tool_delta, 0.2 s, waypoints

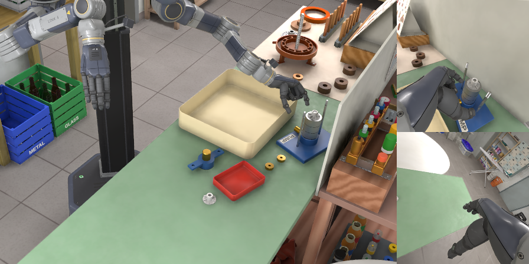R -230 874 1222, 0 100 0, 21 0 -98, 96, tips 15 -12 123, 21 106 124, 4 106 125, -13 107 122, -28 104 102. L 408 1113 1517, 41 70 -58, -84 4 -54, 47, tips 16 -4 124, 15 -88 126, 6 -43 74, -10 -40 65, -21 -39 59. Base. Camera 1268, 3 64 77, 100 -5 0

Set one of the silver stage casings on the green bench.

R500500500500500500500t500500500 L505471514505507490499t500500500i500500500m500500499r500500500l500500500 B500500500
